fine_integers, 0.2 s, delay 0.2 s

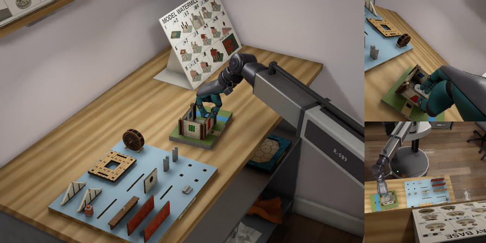R 634 -472 943, -1 -1 -100, 98 -19 -1, 14, tips 15 32 121, 24 62 122, 6 62 122, -9 31 78, -18 32 70. Base. Camera 336 1049 1954, 20 -80 -56, -97 -24 -2
63353,-47193,94276,-24253,-19923,226,1443,1489,3249,12140,2353,6201,12249,625,6182,12229,-860,3129,7815,-1800,3225,6993,0,0,0

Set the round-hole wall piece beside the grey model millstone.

64921,-42694,96703,-24383,-19765,225,1714,1489,3149,12240,2353,6401,12349,625,6382,12329,-892,3049,7689,-1779,3254,7072,-15,-16,-1
